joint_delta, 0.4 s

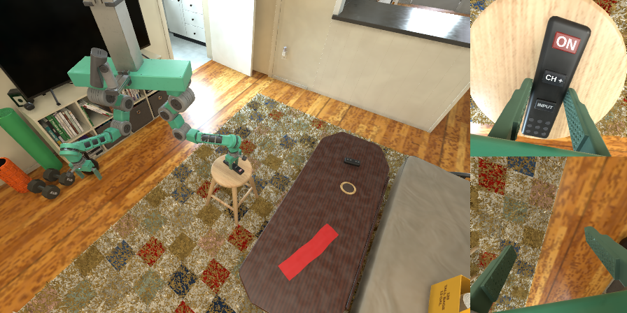R joints 14 -40 60 96 112 157 98, 329 -322 588, 0 0 -100, 0 -100 0, 104. L joints 72 -44 52 96 48 -131 29, 101 538 498, 0 0 -100, 80 -60 0, 45. Torso joints 57. Base. Camera 1080 642 1733, -65 -6 -75, -9 100 0

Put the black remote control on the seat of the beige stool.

L508499459504460562453485 B500500500
